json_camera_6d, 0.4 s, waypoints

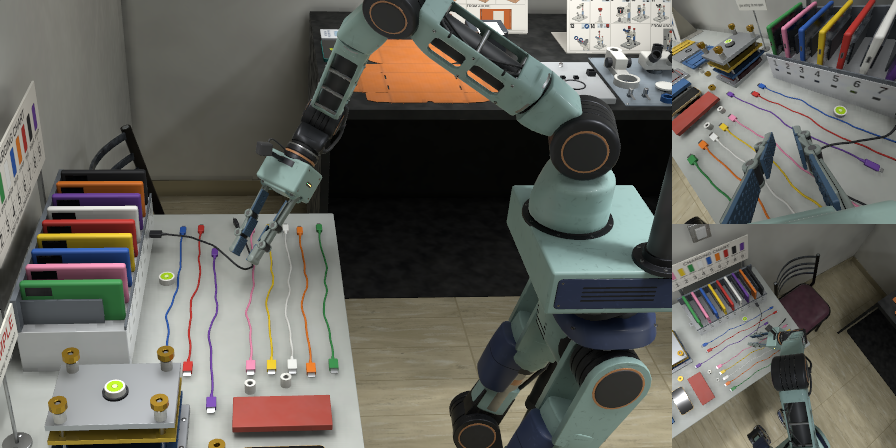R -159 44 1687, -49 87 -9, -76 -37 53, 32. Base. Camera 1041, 4 -85 -53
{"arm": {"position": [-0.159, 0.044, 1.687], "rotation": [-0.424, -0.330, -0.843, -0.763, -0.371, 0.529], "gripper": 0.032}, "base": [0.000, 0.000, 0.000]}

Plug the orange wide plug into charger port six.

{"arm": {"position": [-0.092, 0.083, 1.621], "rotation": [-0.147, -0.246, -0.958, -0.967, -0.169, 0.192], "gripper": 0.032}, "base": [0.000, 0.000, 0.000]}
